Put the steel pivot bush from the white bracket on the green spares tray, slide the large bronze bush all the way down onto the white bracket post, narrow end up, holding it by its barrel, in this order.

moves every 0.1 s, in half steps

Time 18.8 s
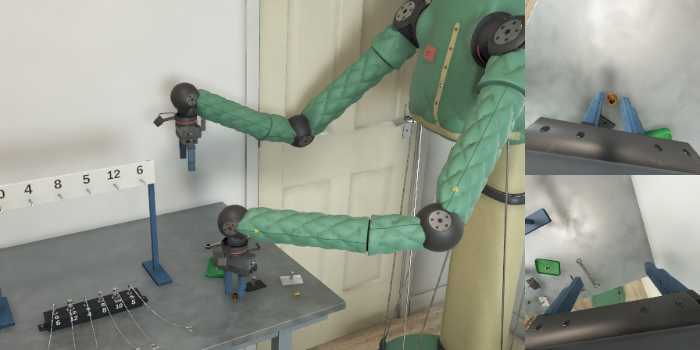C522 R442672703500600500466500594110e538663773 L485727599500600500414500551030e610661577

hold
hold
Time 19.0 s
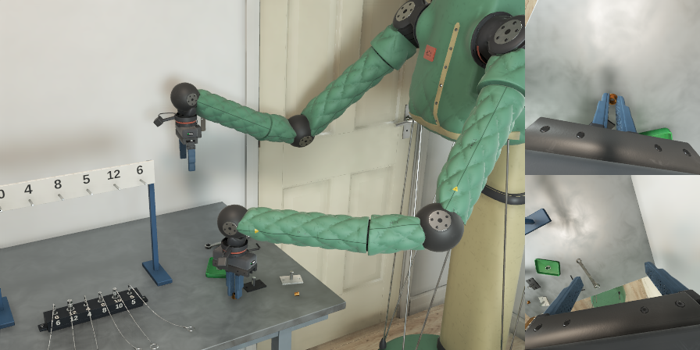C522 R442672703500600500466500594110e538663773 L485727599500600500414500551013e610661577

hold
hold
L503488499
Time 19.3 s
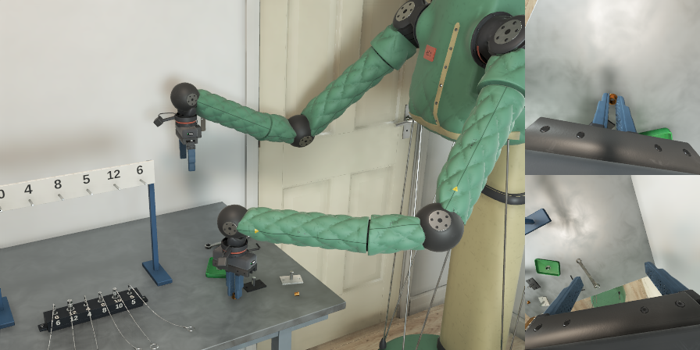C522 R442672703500600500466500594110e538663773 L485727599500600500414500551013e610661577

L503472499
L514454507
